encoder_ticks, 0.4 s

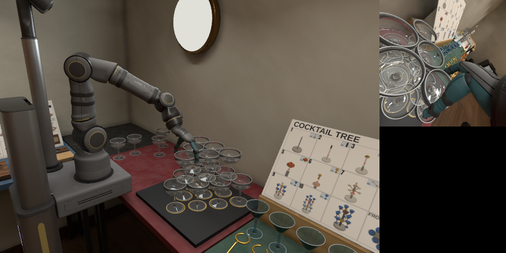R joints -9 -10 -40 129 -50 44 80, 322 -259 1043, -2 1 -100, 17 -99 -2, 81, tips 12 -15 101, 17 91 104, 3 93 103. Torso joints 581. Base. Camera -242 -945 1447, 61 73 -31, 77 -64 2
1949,1939,1588,3510,1480,2554,2955,81,12,-15,101,17,91,104,3,93,103,581,0,0,2048

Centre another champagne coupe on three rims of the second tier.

1917,1838,1632,3463,1485,2681,2903,81,12,-16,100,17,95,101,3,95,102,581,0,0,2048
